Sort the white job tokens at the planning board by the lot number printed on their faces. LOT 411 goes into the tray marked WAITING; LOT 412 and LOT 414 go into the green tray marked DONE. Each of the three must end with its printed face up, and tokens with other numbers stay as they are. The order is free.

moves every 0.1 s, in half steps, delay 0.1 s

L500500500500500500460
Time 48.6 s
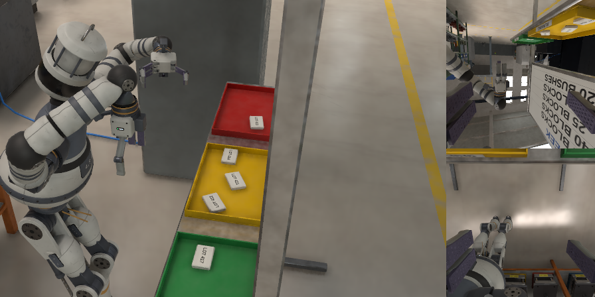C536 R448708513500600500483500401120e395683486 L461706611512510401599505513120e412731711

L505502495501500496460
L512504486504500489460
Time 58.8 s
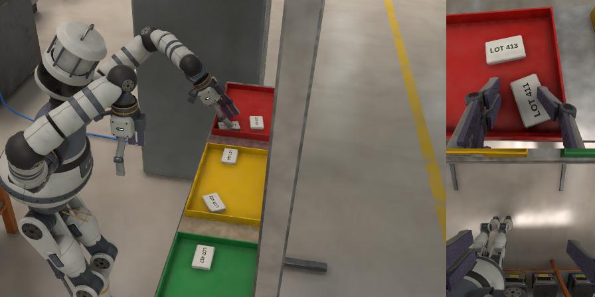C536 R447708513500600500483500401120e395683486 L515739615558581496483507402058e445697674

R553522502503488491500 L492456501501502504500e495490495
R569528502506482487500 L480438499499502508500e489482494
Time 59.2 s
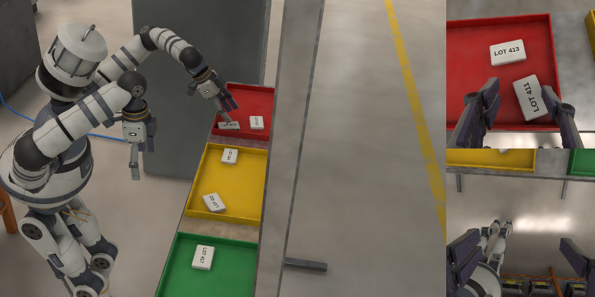C536 R457712513505600502491503400096e400685486 L513732615555583496482507402066e444695673

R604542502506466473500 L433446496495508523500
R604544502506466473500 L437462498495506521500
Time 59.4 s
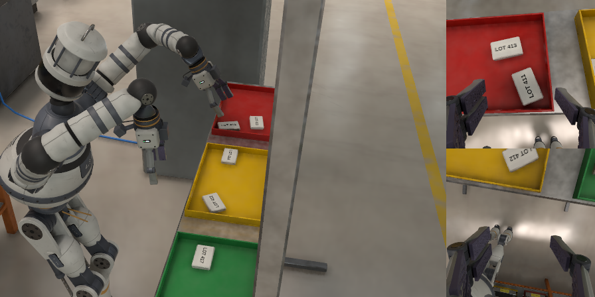C536 R467716513511599506503505400084e404687486 L507725615550586494480505402095e442693673

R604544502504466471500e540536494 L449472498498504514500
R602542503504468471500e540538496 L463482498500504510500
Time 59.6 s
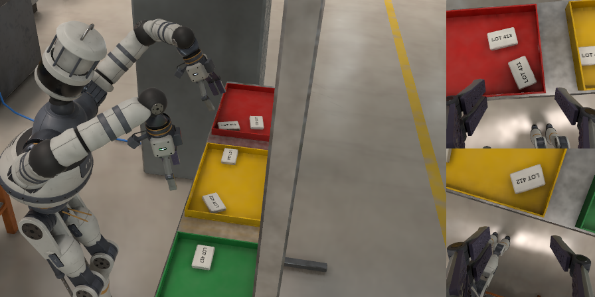C536 R477720514518598510515507401084e408690486 L500721615544590491477501403095e440691673

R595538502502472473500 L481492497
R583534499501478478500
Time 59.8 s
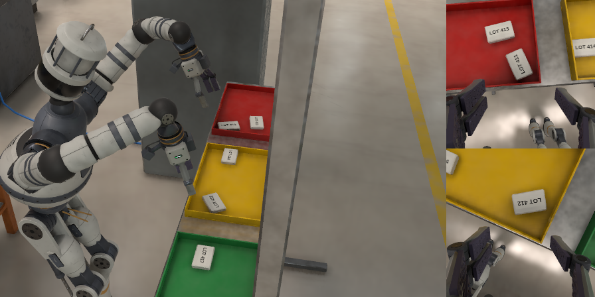C536 R487724514526596513527506404084e413693486 L496719615541591490476501403095e439690673

R563524500500486484500 L500498500
R542518500500492488500
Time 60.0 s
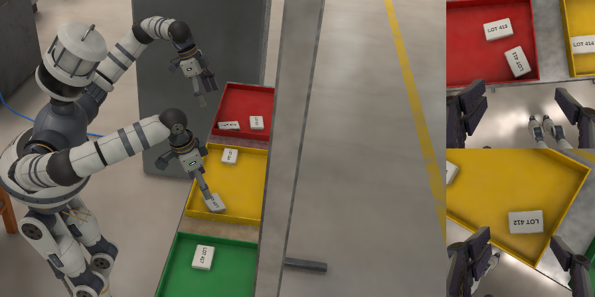C536 R496728514531594516536504407084e417696487 L496718614540591490476500403095e439690673

R522508501
hold
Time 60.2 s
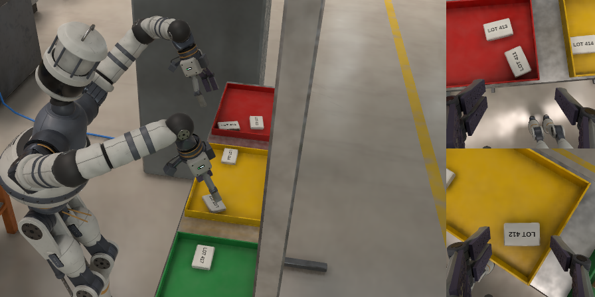C536 R501730514534593517539503408084e419697488 L495718615540591490476500403095e439690673

hold
hold
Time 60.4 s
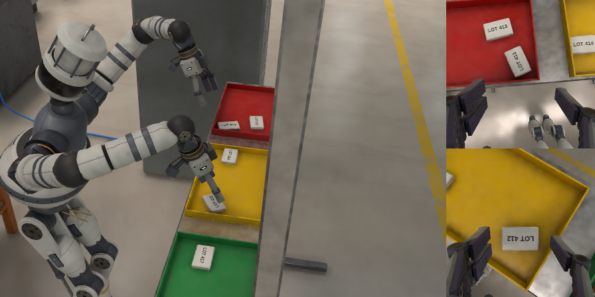C536 R502730514535592517539502408084e419698488 L495718615540591490476500403095e439690673

R507512503
R511526506500498500500
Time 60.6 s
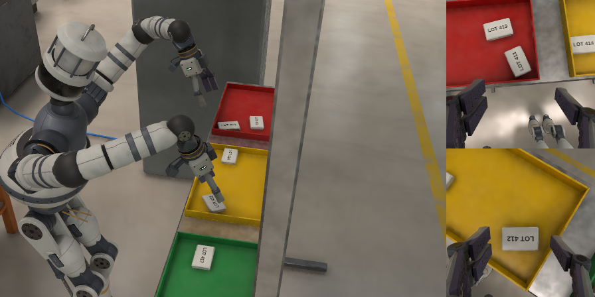C536 R502730514535592517539502408084e419698488 L495718615539591490476500403095e439690673

R511542508
R507548507
